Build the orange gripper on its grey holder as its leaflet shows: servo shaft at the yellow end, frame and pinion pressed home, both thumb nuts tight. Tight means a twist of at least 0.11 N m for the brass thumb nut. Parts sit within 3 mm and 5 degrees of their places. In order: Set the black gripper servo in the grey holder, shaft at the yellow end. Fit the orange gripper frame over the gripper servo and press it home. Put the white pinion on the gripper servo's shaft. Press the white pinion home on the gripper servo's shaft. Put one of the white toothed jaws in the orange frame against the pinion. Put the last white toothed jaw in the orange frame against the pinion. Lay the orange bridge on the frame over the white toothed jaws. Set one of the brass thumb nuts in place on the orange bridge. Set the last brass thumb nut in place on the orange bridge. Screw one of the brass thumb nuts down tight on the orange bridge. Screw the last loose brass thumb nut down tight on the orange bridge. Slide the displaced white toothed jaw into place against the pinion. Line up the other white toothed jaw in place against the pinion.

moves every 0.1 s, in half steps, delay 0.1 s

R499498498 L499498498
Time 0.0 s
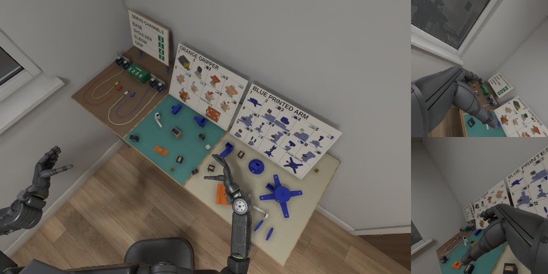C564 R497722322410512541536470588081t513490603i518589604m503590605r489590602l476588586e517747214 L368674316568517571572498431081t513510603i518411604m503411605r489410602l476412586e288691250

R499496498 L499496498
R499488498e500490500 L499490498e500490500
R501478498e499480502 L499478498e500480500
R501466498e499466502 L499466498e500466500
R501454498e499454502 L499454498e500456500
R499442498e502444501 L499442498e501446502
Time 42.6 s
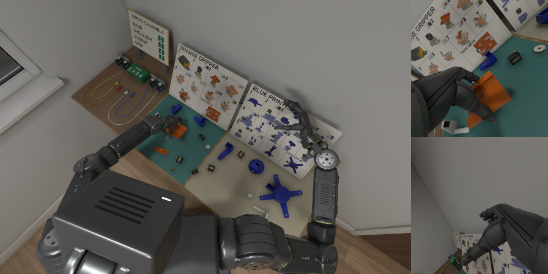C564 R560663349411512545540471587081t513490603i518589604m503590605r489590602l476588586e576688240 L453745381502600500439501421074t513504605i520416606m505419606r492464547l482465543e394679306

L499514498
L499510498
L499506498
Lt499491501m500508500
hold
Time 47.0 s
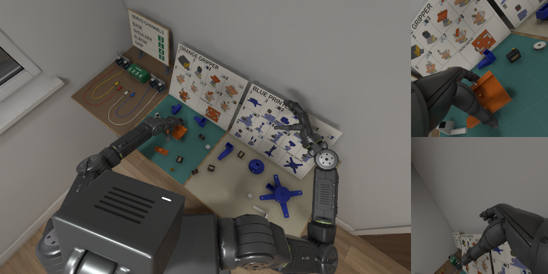C564 R560663349411512545540471587081t513490603i518589604m503590605r489590602l476588586e576688240 L453748381502600500439502421081t513511603i520411604m505411606r491466553l482467548e396680305

Lr500500502l500500501
Lr500500502l500500501
Ll500500501
hold
Lr500500501
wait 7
Ri499500500m500489500r500496501
Ri497500500m500467492r500476499l501487505
Ri496500500m501452473r501449481l504461502
Ri496500500m502460461r502450459l506447481
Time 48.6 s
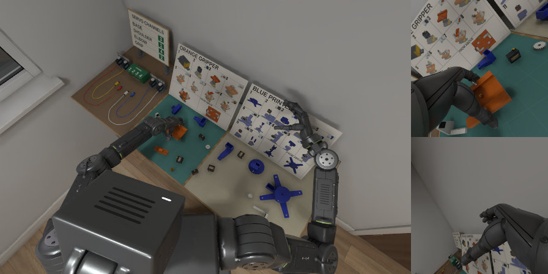C564 R560663349411512545540471587080t513490603i517589604m503576605r489582603l477585587e576688240 L453748381502600500439502421081t513511603i520411604m505411606r491466555l482467549e396680305

Rm502480466r503471456l505460461
Rl503483465
hold
Rl500502495
Rr500500499l500501497
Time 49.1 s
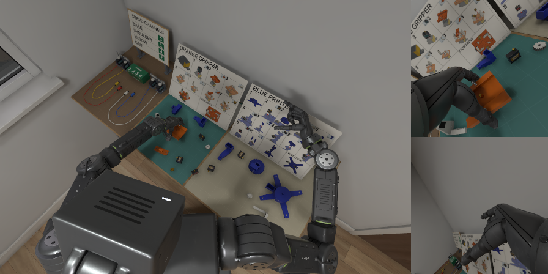C564 R560663349411512545540471587060t513490603i513588604m505537563r491534557l482532553e576688240 L453748381502600500439502421081t513511603i520411604m505411606r491466555l482467549e396680305

hold
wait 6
Rt500503501i500497501 L497484497
Rt500509501i500491501 L497464497
Rt500511501i500488501 L495440496
R494500498501500498500t500511500i500490500 L495422496
